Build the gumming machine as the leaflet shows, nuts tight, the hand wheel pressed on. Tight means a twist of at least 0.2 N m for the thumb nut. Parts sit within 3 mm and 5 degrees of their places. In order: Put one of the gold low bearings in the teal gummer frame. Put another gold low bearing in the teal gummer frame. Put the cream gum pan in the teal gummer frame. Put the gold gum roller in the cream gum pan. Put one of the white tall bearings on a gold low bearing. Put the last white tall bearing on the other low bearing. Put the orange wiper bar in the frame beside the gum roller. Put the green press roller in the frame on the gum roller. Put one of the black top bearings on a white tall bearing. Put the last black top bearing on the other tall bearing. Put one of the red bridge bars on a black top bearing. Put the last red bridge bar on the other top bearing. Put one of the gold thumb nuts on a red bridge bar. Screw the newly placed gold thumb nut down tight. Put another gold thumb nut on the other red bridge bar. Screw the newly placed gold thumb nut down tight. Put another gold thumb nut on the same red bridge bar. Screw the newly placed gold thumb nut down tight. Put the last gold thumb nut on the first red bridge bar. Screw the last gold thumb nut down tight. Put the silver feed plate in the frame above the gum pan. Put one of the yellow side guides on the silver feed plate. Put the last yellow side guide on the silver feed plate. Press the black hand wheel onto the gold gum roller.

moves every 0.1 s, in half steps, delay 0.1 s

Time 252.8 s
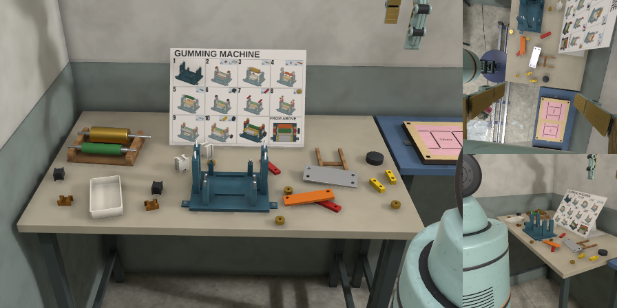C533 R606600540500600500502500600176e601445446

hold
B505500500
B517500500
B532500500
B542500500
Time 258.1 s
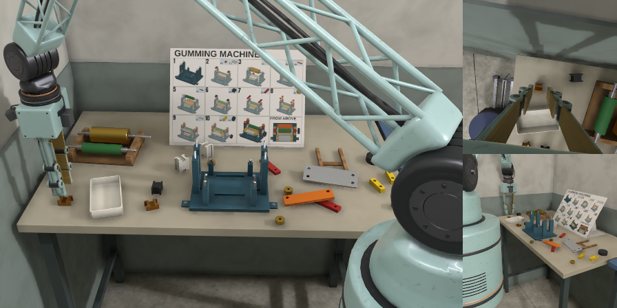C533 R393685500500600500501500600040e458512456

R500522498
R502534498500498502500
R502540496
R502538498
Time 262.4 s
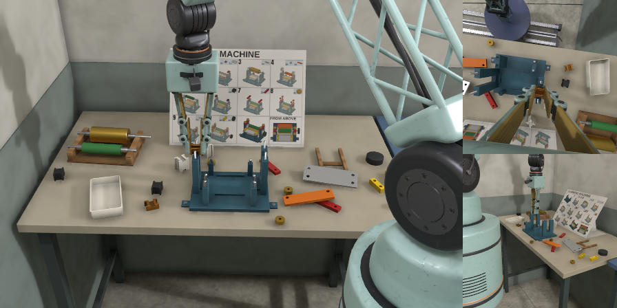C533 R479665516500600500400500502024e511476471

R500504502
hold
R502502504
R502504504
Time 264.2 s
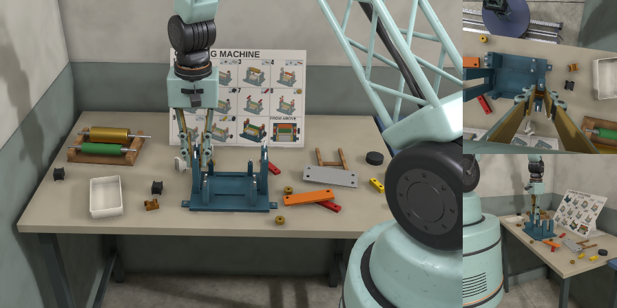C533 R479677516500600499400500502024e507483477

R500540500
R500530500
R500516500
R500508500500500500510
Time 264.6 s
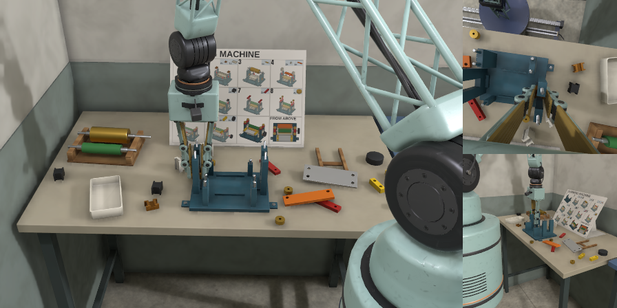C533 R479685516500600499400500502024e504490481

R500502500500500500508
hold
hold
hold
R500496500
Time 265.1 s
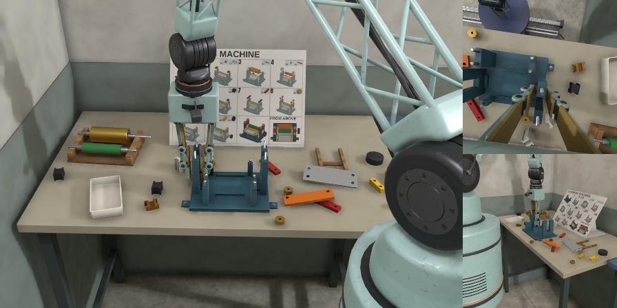C533 R479685516500600499400500502032e504491482

R500486500
R500464498
R500442500
R500418500
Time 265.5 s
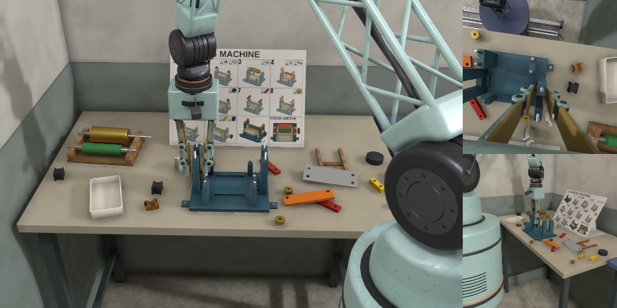C533 R479682516500600499400500502032e505488480

R500408500
R498408498498502498500
R494420496498508498500
R481444488498522498500
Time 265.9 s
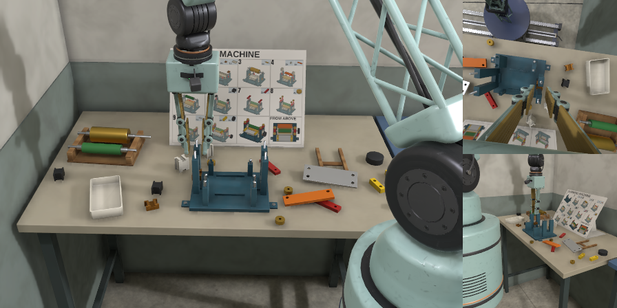C533 R479662516500600500400500502033e512475469

R470468479498536500503
R454488472500552500500
R447498463500564500504
R441508459498568500500
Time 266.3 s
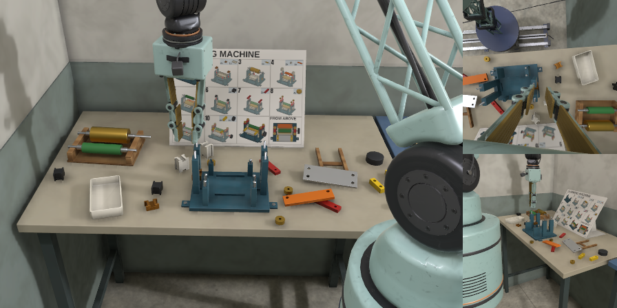C533 R473654512500600500404500529035e511469462

R441518461498568500500
R441540461500568500500
R441564459500568502500
R451586466500558502500
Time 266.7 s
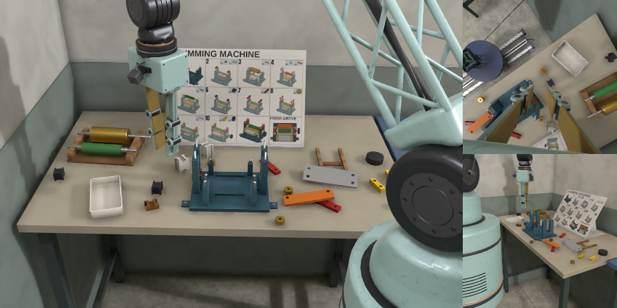C533 R460658503501600500432501573037e501473458

R462594473500546504503
R475586482500530504500
R489570493500514504500
R496544500
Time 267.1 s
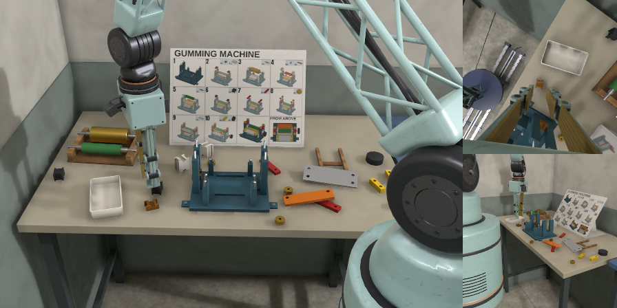C533 R451677497501600500462501593040e487486462

R500522500
R500506500
hold
hold
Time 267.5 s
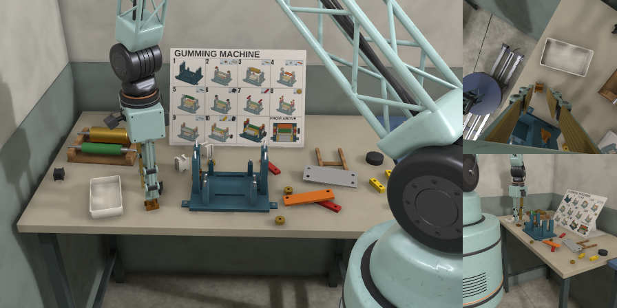C533 R450684497500600500464500593040e484491465

hold
R500504500
R502510498
R502524498
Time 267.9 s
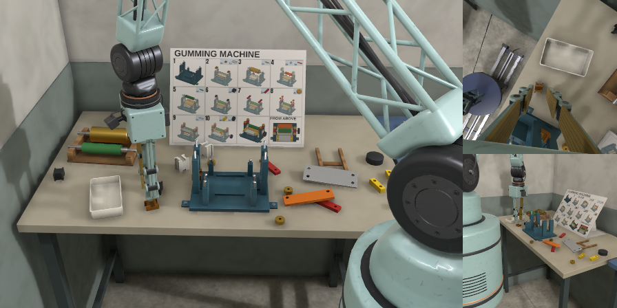C533 R450684497499600500464500593040e484491465

R500536498500502500500
R500540498
R502536498
R502526498
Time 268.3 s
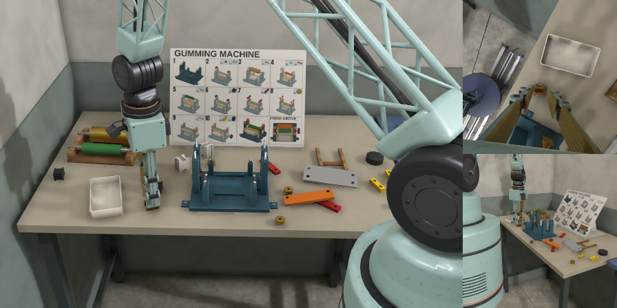C533 R450691496500600499465501594040e481496468

R500514500502500500475
hold
R500500500
hold
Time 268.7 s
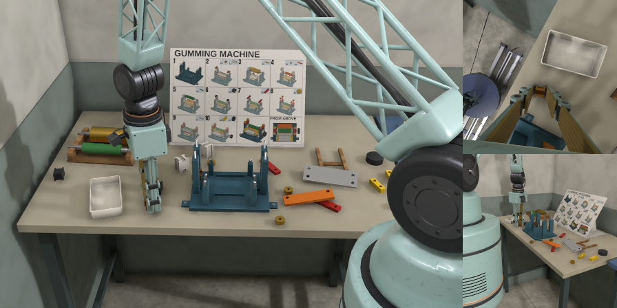C533 R451695496500600500465500594032e479499469

hold
hold
hold
R500494500
R500484500
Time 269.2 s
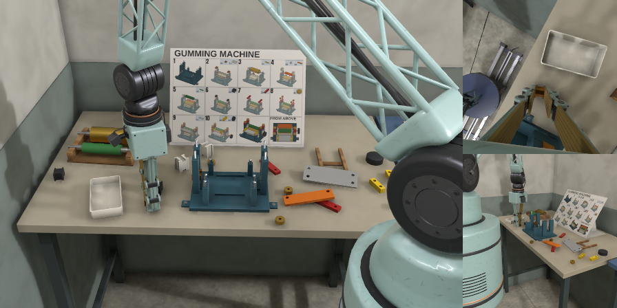C533 R451695496500600500465500594024e479499469

R500460500
R506434501500498500500
R524410506498488498500
R545396514498478498500
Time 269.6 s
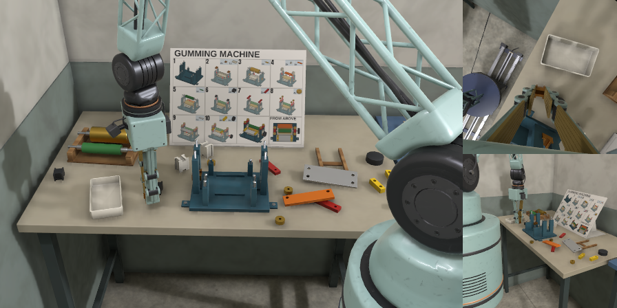C533 R451686496499600501464499593024e483492465

R578390523498464500500
R608390527498452498500
R622400532498446498500
R624412533498444496500
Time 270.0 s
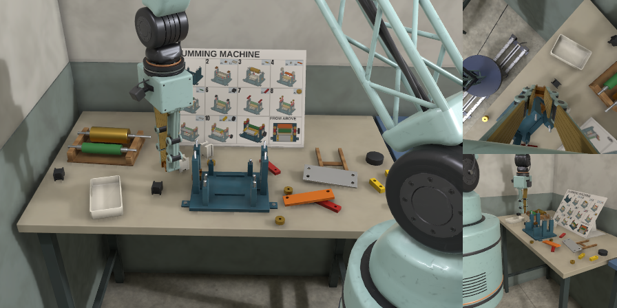C533 R467662500498600501441499581024e504472460

R624436533501444494500
R626460533501442494500
R624484535501442494500
R624498533501444494500
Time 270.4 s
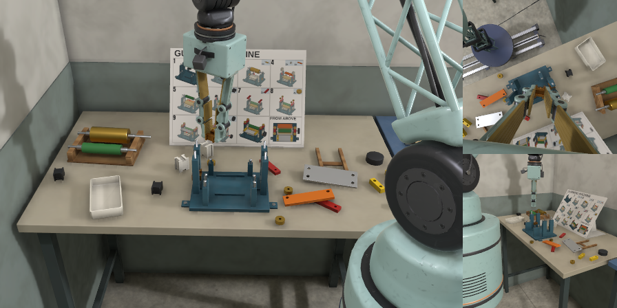C533 R494648507498600500412498548024e527460458

R614514530501448494500
R600534527501454494500
R569554518501468494500
R537566509502484496500
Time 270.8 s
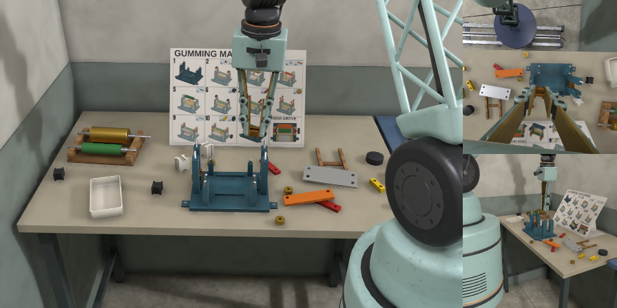C533 R519650514498600499401498510024e540460465

R514556505502492496500
R504538500
R500522498
R500512500
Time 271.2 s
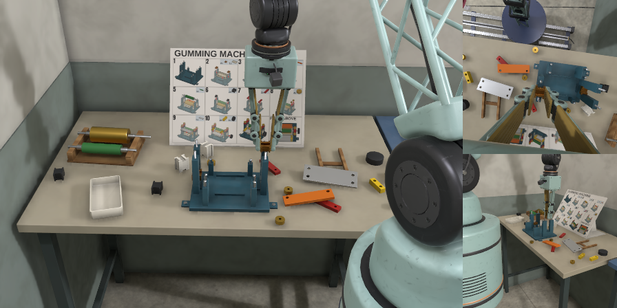C533 R524662515500600499400500502024e539468475

R500506500
hold
hold
hold
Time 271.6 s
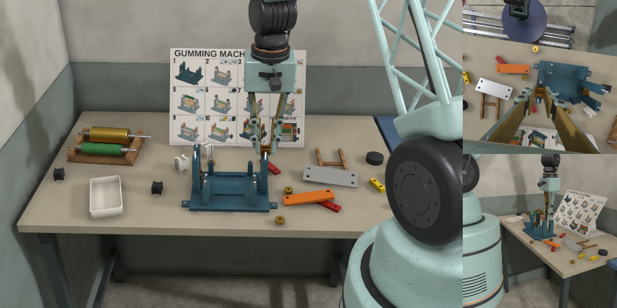C533 R524664515500600500400500502024e539469476

hold
R502502502
R502504502
R500506502
R498506500
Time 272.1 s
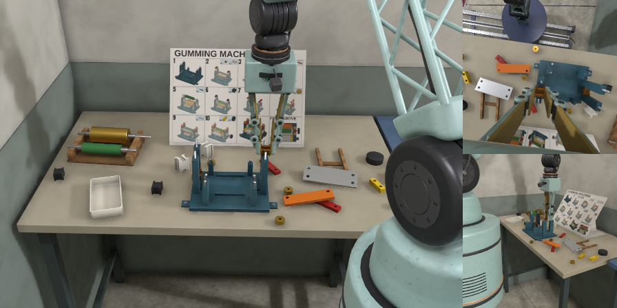C533 R524664515500600500400500502024e539469477

hold
R500502500
R502500502
R500502504
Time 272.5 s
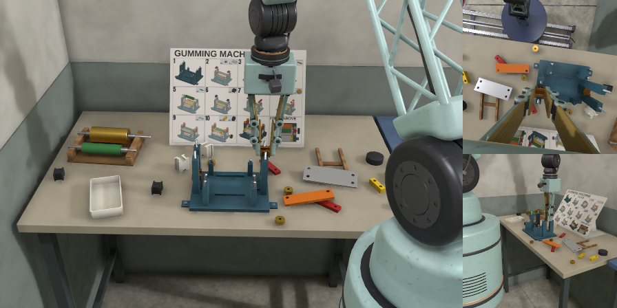C533 R524665515500600500400500502024e538470477

R500502502
R500504500
hold
hold
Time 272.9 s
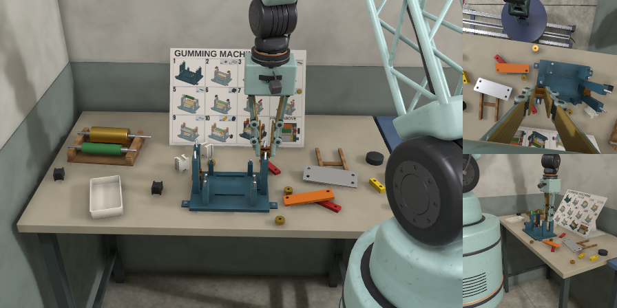C533 R524666516500600500400500502024e538470478

hold
R500502500
R500506500
R500516500
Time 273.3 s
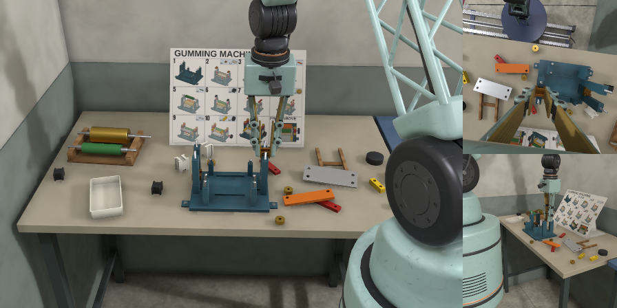C533 R524666516500600500400500502024e538470478

R500526500
R500538500
R500546500
R500550500
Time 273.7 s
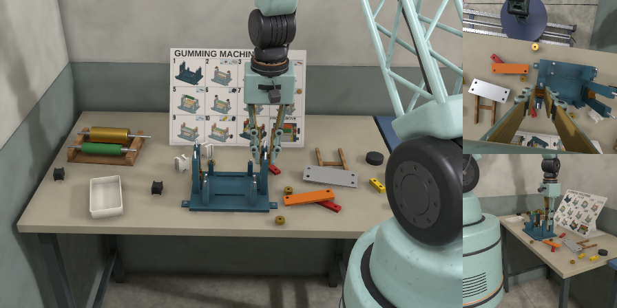C533 R524673515500600499400500502024e537475482

R500548500
R500540500
R500532500
R500518500
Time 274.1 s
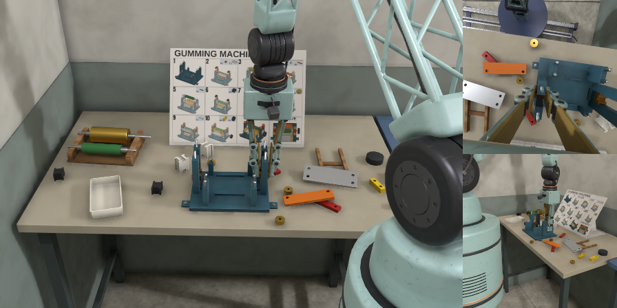C533 R524683516500600500400500502024e534483490

R500508500500500500510
R500502500500500500508
hold
hold
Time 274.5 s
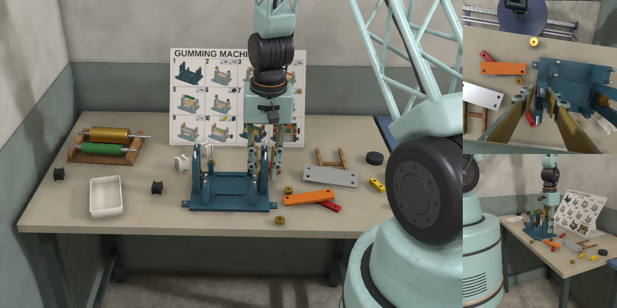C533 R524685516500600500400500502035e533485492

hold
R500494500
R500484500
R500460498
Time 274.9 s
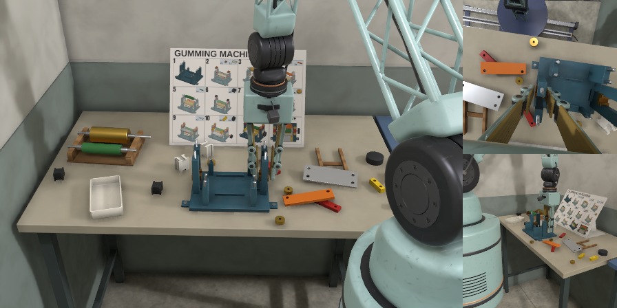C533 R524684516500600500400500502033e533485492

R500436500
R498410500
R494398499498500500504
R476396498498498500500
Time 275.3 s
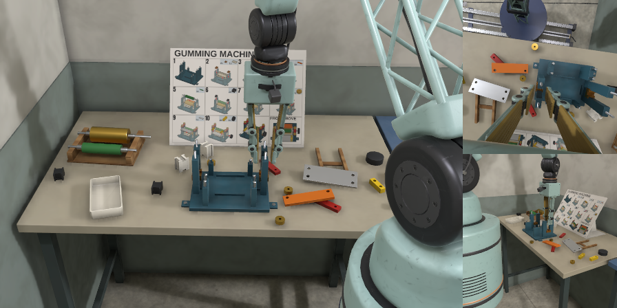C533 R524668515500600500400500502033e537474482

R452406494498496500511
R419428489498494498500
R391452487498492498508
R371476485498492500500
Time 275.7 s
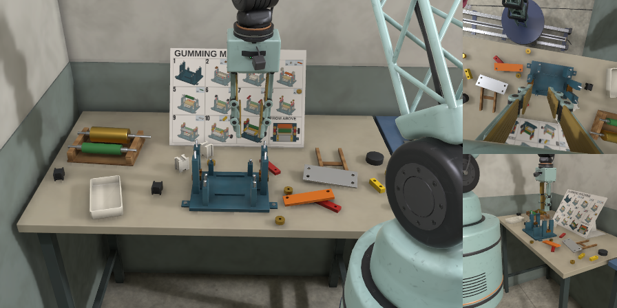C533 R511649514500600500400500499048e536461465

R367492485498490502509
R365502483500490504500
R363504482500490504509
R365502481500490504500
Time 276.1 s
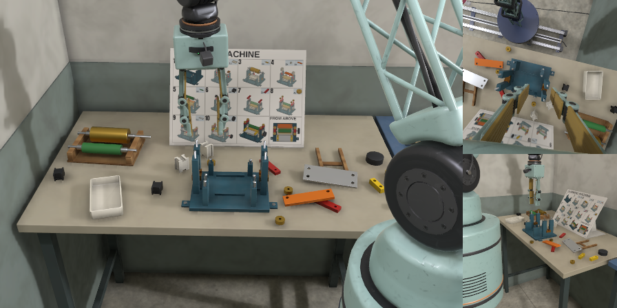C533 R482647510502600500400502492065e520463458

R365504483500492504508
R365512483499492506500
R365526483499490506509
R365552485500490504500
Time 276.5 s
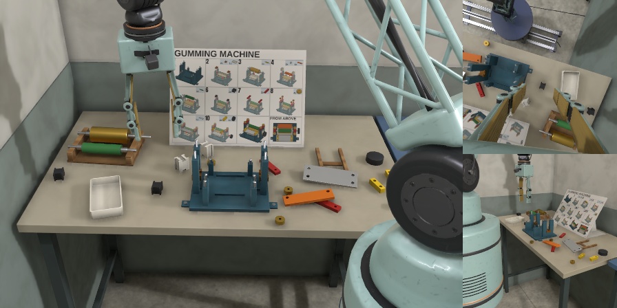C533 R453649506502600500401502485081e503469455

R367578483499490506506
R383600484499492506500
R407606488499494506500
R439598491
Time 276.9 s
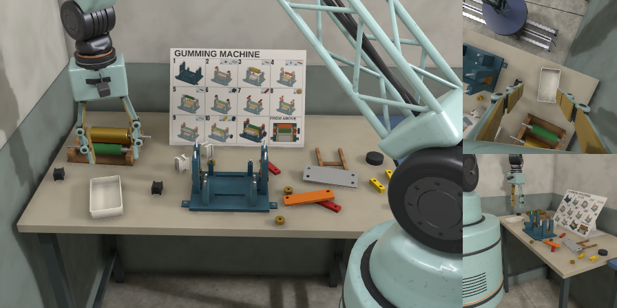C533 R426666503503600499402503478093e482486456

R470580495501498506500
R490548497
R496526500
R500510500
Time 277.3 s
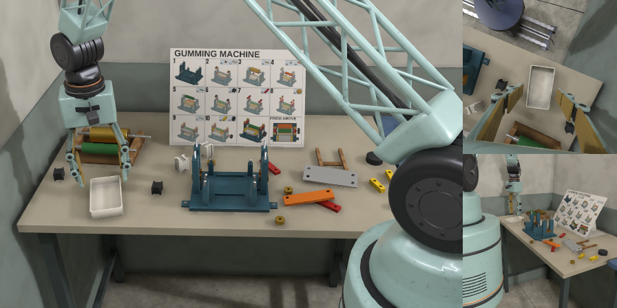C533 R420680502502600500403502477093e472499460

hold
R500502500
hold
hold
hold
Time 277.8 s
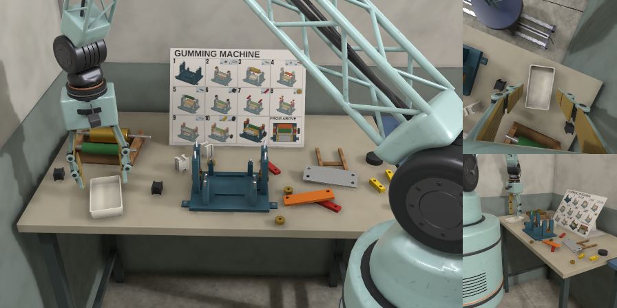C533 R420681502501600500403501477093e472499460

R500504500
R500512500
R500526500
R500538500
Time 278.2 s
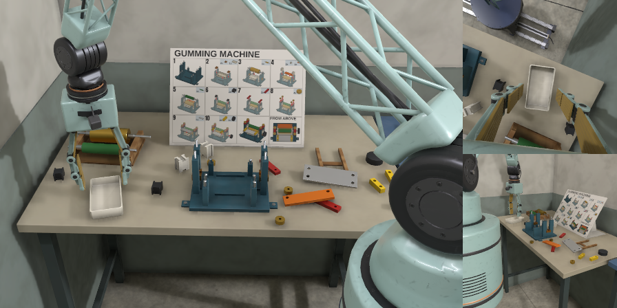C533 R420683502500600500403500477093e471500461

R500544500500498502500
R500540500
R502528500
R500514500502500500483
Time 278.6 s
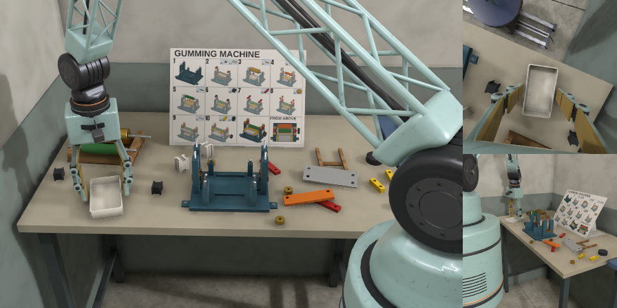C533 R420692502500600500403500476093e468506464

R500504500
hold
hold
hold
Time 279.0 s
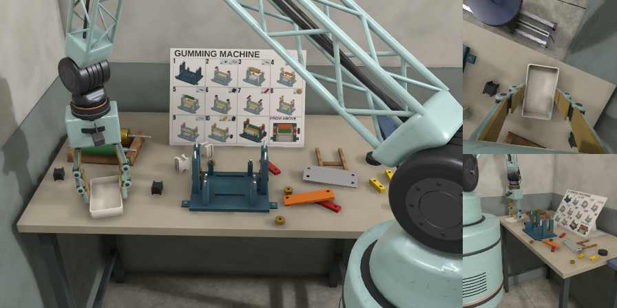C533 R420693502500600500403500476079e467507464

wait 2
R500494500500502500495
R504486500500504500500
R518462504498512500500
R538438507498522500500
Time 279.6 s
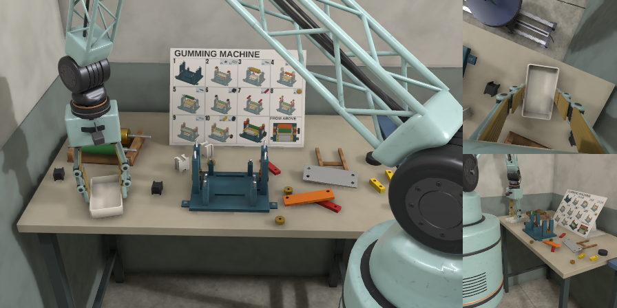C533 R420692502500600501403500478079e468506463

R567414512498540500500
R589400516500558500500
R605394517498568498500
R613396518496570496500
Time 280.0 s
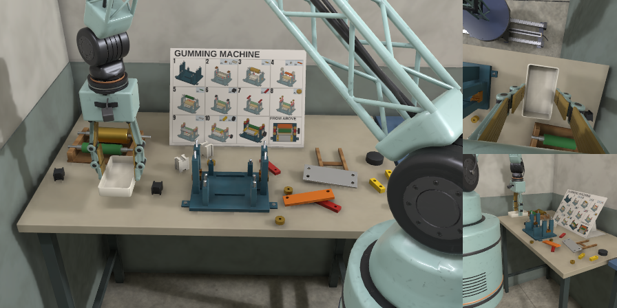C533 R434674505498600501400498508079e482490462

R617408520496572496500
R617422520496574496500
R615448518497572494500
R615472518497572494500
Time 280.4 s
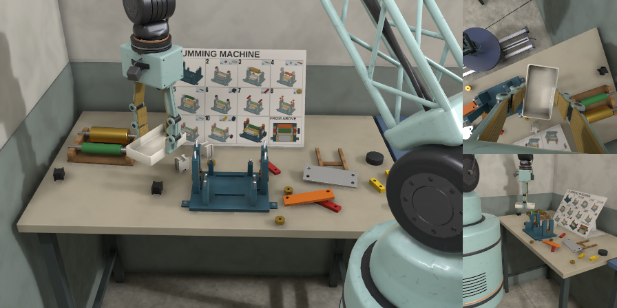C533 R459654509497600501420497559079e504471459

R615490520499574494500
R615498520498572496500
R609504517498568496500
R599508516500562496500
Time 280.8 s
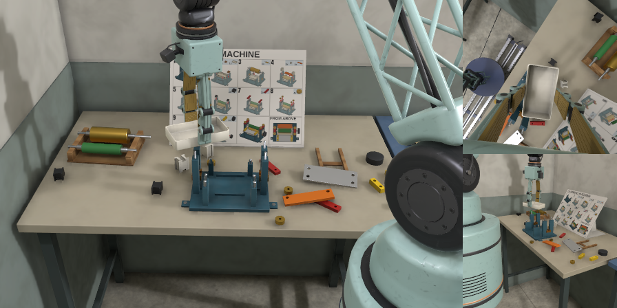C533 R484650513498600500463499593079e520465461

R573522512501548494500
R547542508501530494500
R524560504499514494500
R508562501500506496500
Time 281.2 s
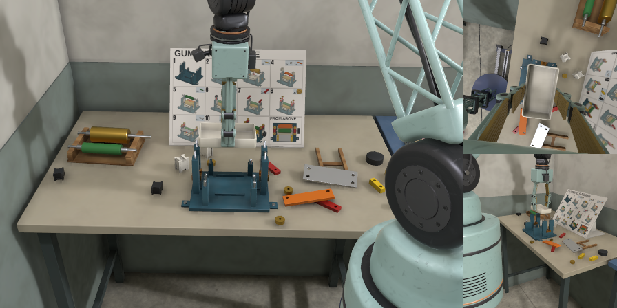C533 R501655516499600500499500600079e528466467

R502548500
R500530500502500500500
R500514500
R500508500
